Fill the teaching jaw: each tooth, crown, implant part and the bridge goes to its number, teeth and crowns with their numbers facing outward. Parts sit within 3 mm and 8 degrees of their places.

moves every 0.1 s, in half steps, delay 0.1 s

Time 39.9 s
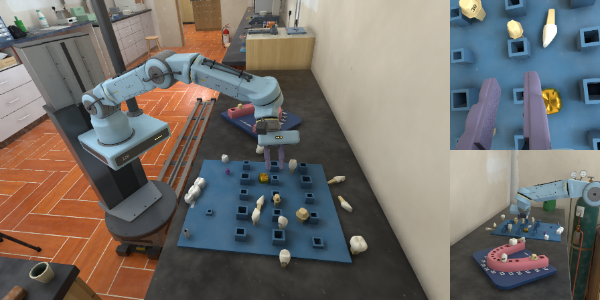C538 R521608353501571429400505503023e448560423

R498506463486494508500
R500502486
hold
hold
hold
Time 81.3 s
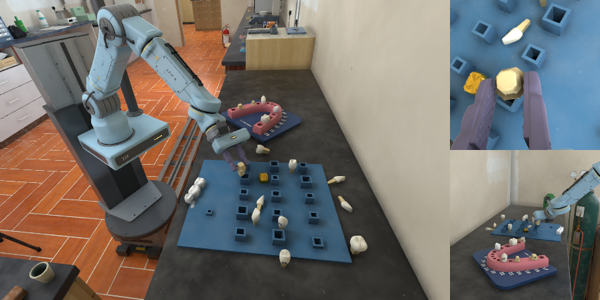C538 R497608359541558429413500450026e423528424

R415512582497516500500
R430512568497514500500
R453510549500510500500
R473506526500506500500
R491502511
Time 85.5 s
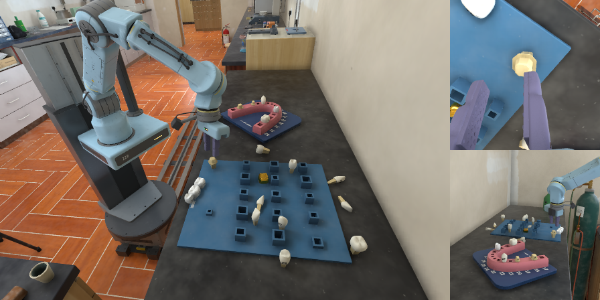C538 R478608380490598483444509583034e414525416

R501498507511528506500
R499500504506514503500
R499500501
hold
hold
R511510503500504500500
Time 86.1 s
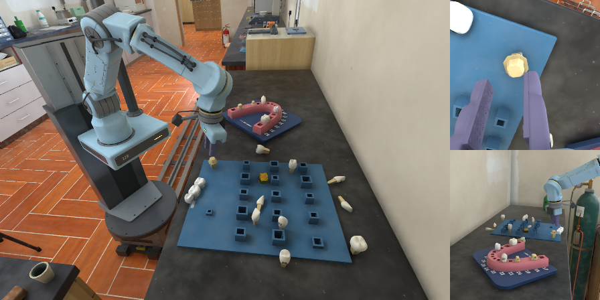C538 R478608382484599494461500592030e417529415

R517518506500506500500
R513520504
R501516501
R497520500
R497526497
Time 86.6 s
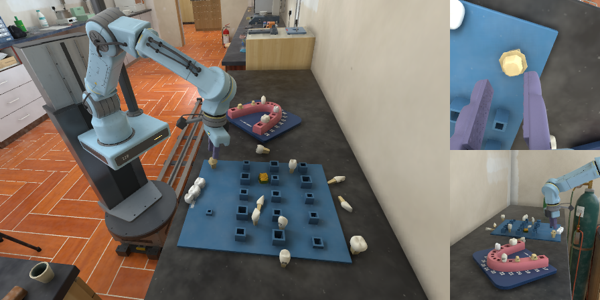C538 R480612383484599494463500593030e419531414

R496524496
R497522497e500508489
R497516497e500508489
R500510494
hold
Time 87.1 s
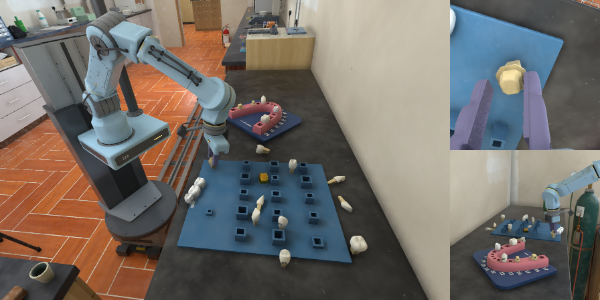C538 R480618382484599494463499593030e420533412

hold
R500500500500500500470
hold
hold
hold
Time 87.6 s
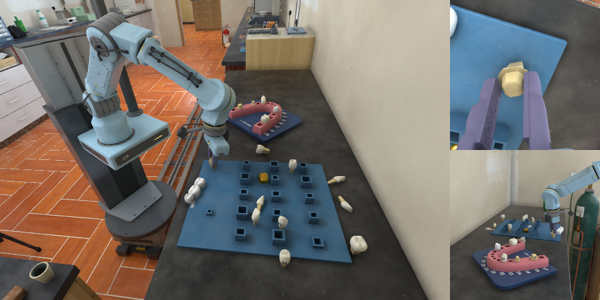C538 R480618381484599494463500593019e420534411

hold
hold
R500494500
R501488501500502500500
R507482507499512499500
R517478517497524497500
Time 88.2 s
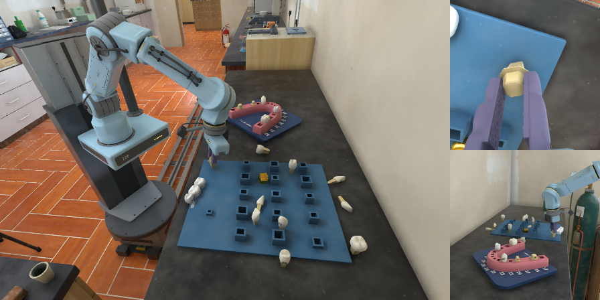C538 R480617381484599494464500593018e420533412

R532476530497540494500
R543478542497556491500
R550480549496566490500
R553480552497570491500
R556478555499574493500
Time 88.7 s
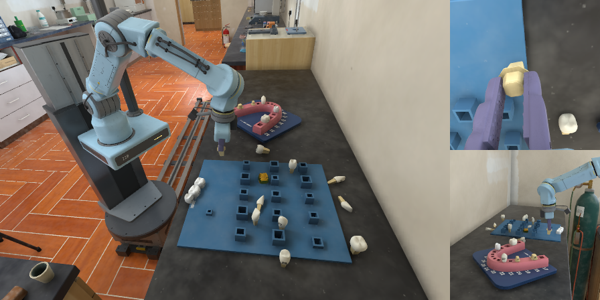C538 R489611390488599497506504600018e424532418

R554480553499572493500
R554480553500572492500
R554480553502574493500
R556480555503574494500
R554484553503572494500
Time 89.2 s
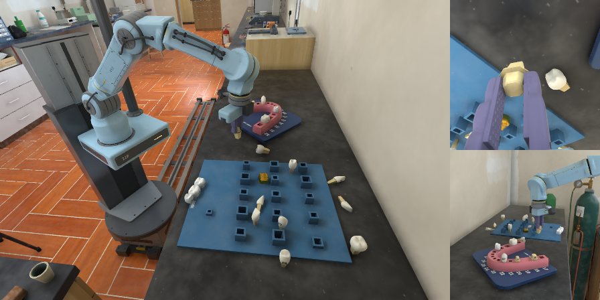C538 R504605405495600502569501572018e432534428

R554486553504572496500
R554486553507574496500
R554488553507574496500
R553490552509572497500
R554490553510572499500
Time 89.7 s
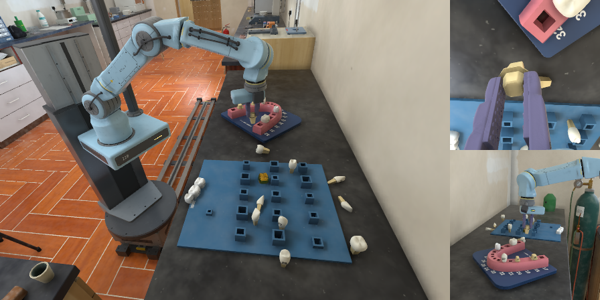C538 R519601420503600508599496511018e440539438

R554494550508570500500
R553500552510570499500
R549506547511564500500
R536506534508550500500
R524510522506530500500
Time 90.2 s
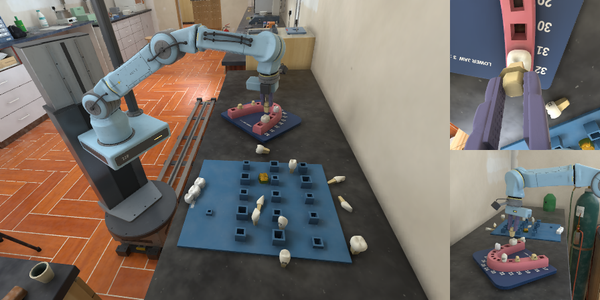C538 R534600434510599513585499447018e450550446

R510504510503514500500
R503502503500504500500
R500500500
hold
R500502500
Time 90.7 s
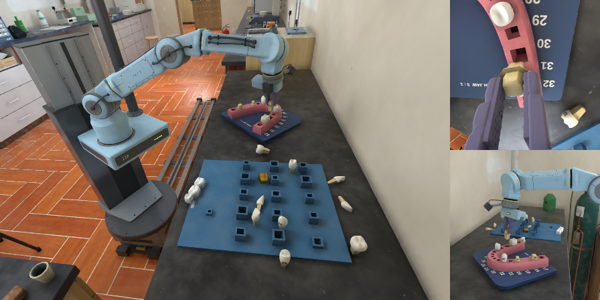C538 R537601437512598514576500435018e452553447

R500512500
R499524501
R499532501
R501530501e497502491
R501522501e500502492
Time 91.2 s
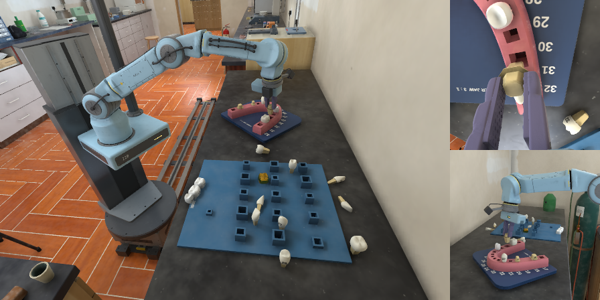C538 R537606437512598514576500435018e451553448

R499518499
R500516500
R500518500
R500520500
R500518500
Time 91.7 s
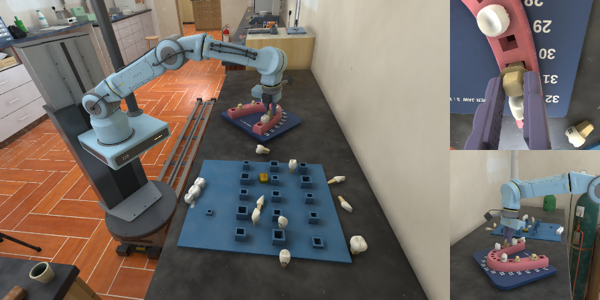C538 R537611437512598513576500435018e452553446

R500516500
R500510500
hold
hold
R500502500500500500510
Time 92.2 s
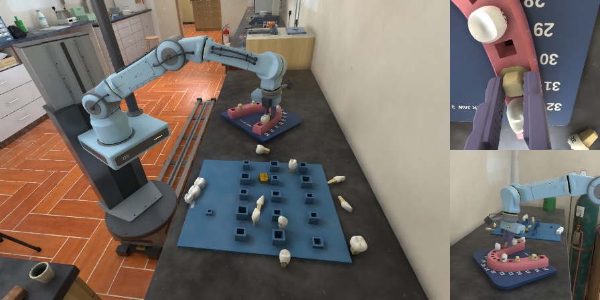C538 R537615437512598514576500435018e452554446

R500502500500500500508
hold
R500500500
R500498500
R501494499
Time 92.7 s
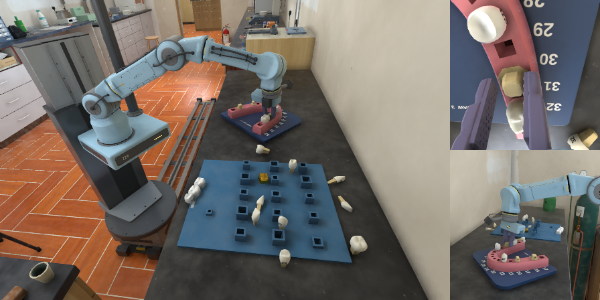C538 R537615437512598514576500435026e452554446

R501484496
R502472493500498500500
R498464477497492497500
R488466456493486496500
R480476430487476496503
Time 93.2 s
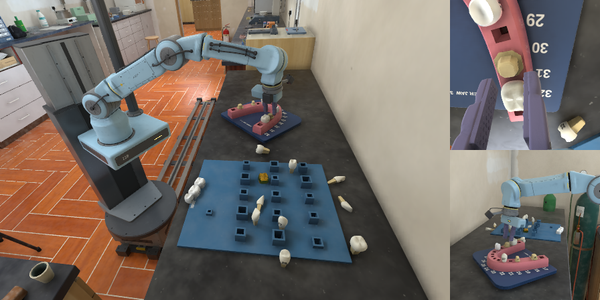C538 R537608433512598513579498438026e452554445

R472490405482468495500
R468500389479462495500
R466502385477460494500
R466502382477458494500
R465504381477458497500
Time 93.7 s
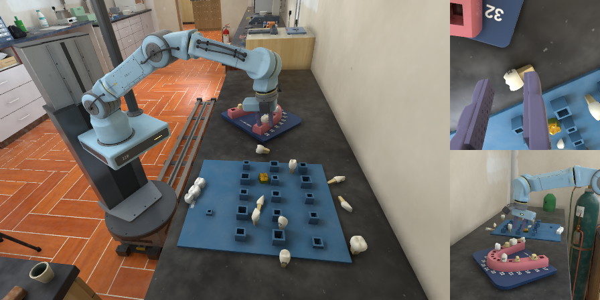C538 R528607405516599499594485470029e445547435

R465504381477460500500
R466504382476460501500
R465504381473460501500
R464506379475460502500
R464508382474460505500
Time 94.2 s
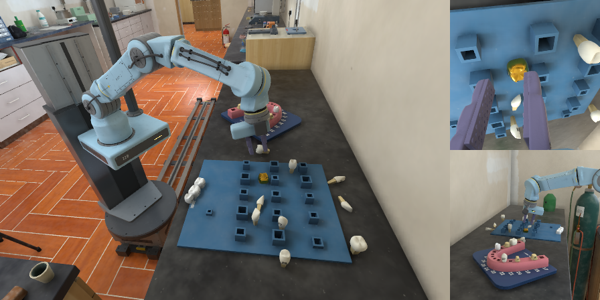C538 R519608372519597483598483512029e439547421

R465512381474460505500
R466514382474460505500
R466514388474464505500
R472514408479470507500
R480510436486480505500
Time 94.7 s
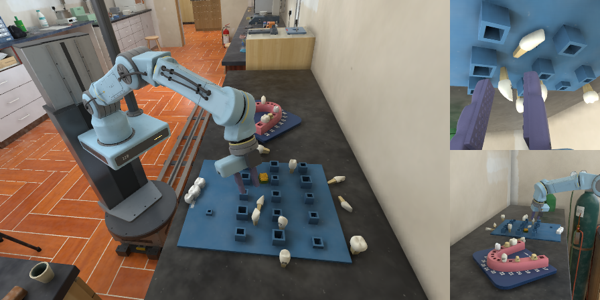C538 R509611341523592469587496549029e434553407

R491506465491488503500
hold
R501500499497500500500
hold
hold
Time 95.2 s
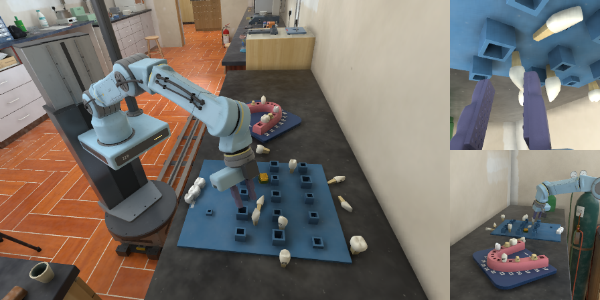C538 R507612334523591465583501556029e432556402

R510498485
R517496472500502500500
R514504478
R507508490
R504516493
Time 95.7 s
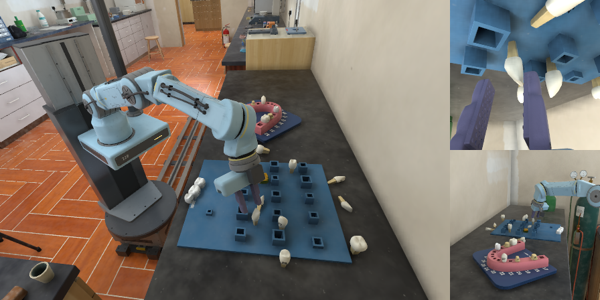C538 R510612330523591465583501556029e435565400

R506522492
R504522490
R504520490
R500516492
R499510493
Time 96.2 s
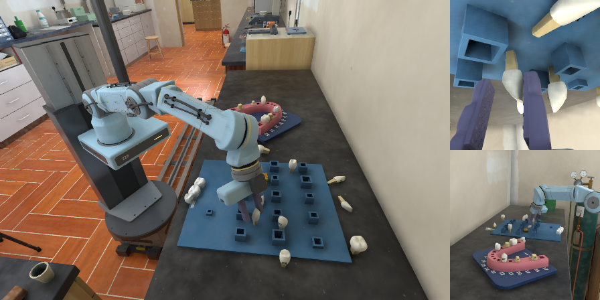C538 R511618327523591465583501556029e437573398

hold
hold
R500500500500500500471
hold
hold
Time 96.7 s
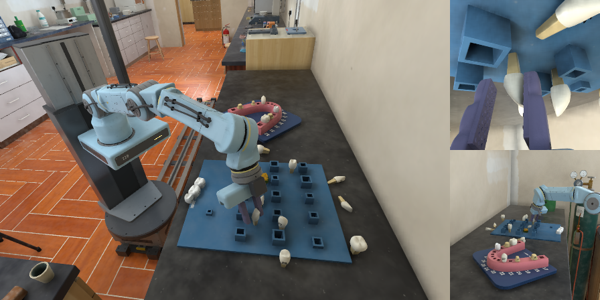C538 R511618327523591465583501556023e437574398

hold
hold
hold
R500494500
R500488503500498500500
R500476506500492503500
